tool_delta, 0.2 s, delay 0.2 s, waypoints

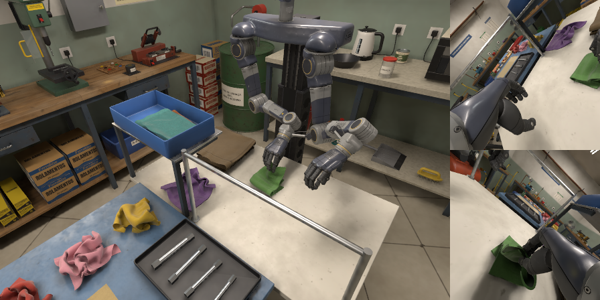R 182 775 916, -22 93 -29, -56 -37 -74, 2, tips 15 39 124, 20 55 127, 3 57 125, -12 46 120, -28 50 110. L 299 674 713, -16 97 -16, 93 20 30, 50, tips 15 -14 124, 21 -79 125, 4 -80 125, -12 -80 122, -28 -82 110. Base. Camera 845, -3 58 81, 100 5 0

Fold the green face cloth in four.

R498523485502500500498t506538479i499474488m502488494r500499499l500500500 L500500500499500501499t500500500i500500500m500500500r500501500l500500500 B500501500
